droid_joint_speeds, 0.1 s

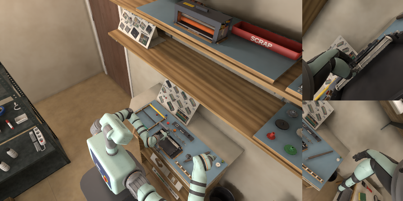R joints 8 103 35 112 130 -102 64, 402 -392 385, 0 0 -100, 100 0 0, 81, tips 13 -10 103, 18 89 104, 3 90 105. L joints 67 30 -88 110 26 -111 140, 501 14 53, 55 -2 -84, -84 1 -55, 7, tips 13 -30 103, 17 -48 104, 4 -50 105. Torso joints 247. Base. Camera -93 -564 1418, 40 53 -74, 78 -63 -3

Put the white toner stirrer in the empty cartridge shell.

[0.00, 0.00, 0.00, 0.00, 0.00, 0.01, 0.00, 0.00, 0.000, 0.000, 0.000, 0.000, 0.000, 0.000, 0.000, 0.000, 0.000, -0.01, -0.01, -0.01, -0.01, -0.01, 0.01, 0.00, 1.00, -0.016, 0.000, 0.005, 0.000, 0.000, 0.000, 0.000, 0.000, 0.000, 0.000, 0.000, 0.000, 0.00]
